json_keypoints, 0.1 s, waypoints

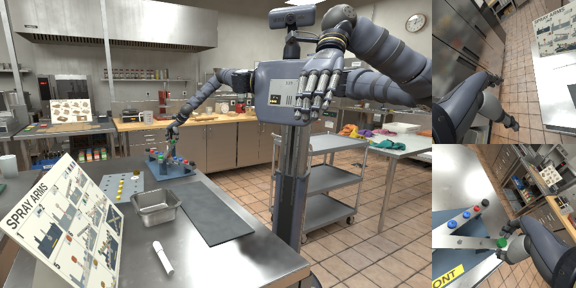R 112 -694 1030, -1 1 -100, 17 -99 -1, 31, tips 15 24 124, 24 70 125, 7 69 125, -10 40 66, -22 40 58. L 563 237 1328, 0 0 -100, -100 0 0, 96, tips 15 12 123, 21 -106 124, 4 -106 125, -13 -107 122, -28 -104 102. Base. Camera 1100 383 1392, -77 -58 -26, -60 80 1
{"right": {"points": [113.5, -695.0, 1149.7, 107.8, -668.9, 1030.0, 116.4, -718.8, 1029.4], "thumb": [14.6, 23.8, 124.3], "index": [23.7, 69.7, 125.5], "middle": [6.6, 69.2, 124.9], "ring": [-9.6, 40.2, 65.5], "little": [-21.7, 39.9, 57.6]}, "left": {"points": [563.0, 237.3, 1448.1, 504.9, 237.3, 1328.1, 620.9, 237.3, 1328.0], "thumb": [15.1, 12.0, 123.1], "index": [21.1, -105.7, 124.2], "middle": [4.0, -106.2, 125.3], "ring": [-12.5, -106.9, 121.5], "little": [-28.1, -104.4, 102.2]}, "base": [0.0, 0.0, 0.000]}

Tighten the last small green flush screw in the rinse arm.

{"right": {"points": [113.9, -696.6, 1149.7, 95.5, -678.0, 1029.8, 131.8, -714.2, 1029.6], "thumb": [14.8, 22.8, 124.1], "index": [24.3, 70.6, 125.3], "middle": [6.6, 69.3, 124.8], "ring": [-9.7, 40.6, 64.6], "little": [-21.8, 39.8, 59.1]}, "left": {"points": [563.4, 237.1, 1448.3, 505.3, 237.0, 1328.3, 621.3, 237.1, 1328.2]}, "base": [-0.2, 0.0, 0.000]}
